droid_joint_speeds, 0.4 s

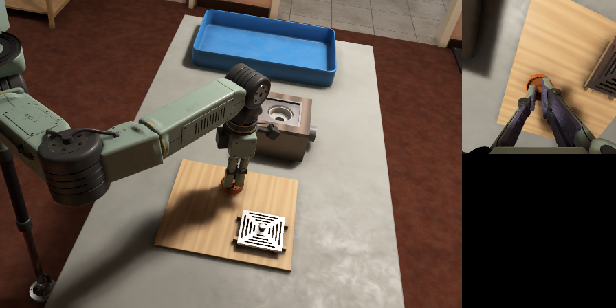R joints 46 102 -87 102 -77 91 35, 722 54 41, 0 0 -100, 36 -93 0, 9. Torso joints 577. Base. Camera 770 -752 834, -6 74 -67, 98 17 10

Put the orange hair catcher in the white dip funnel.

[-0.03, 0.08, 0.09, -0.06, 0.10, 0.08, -0.01, 0.95, 0.000, 0.000, 0.000, 0.000]
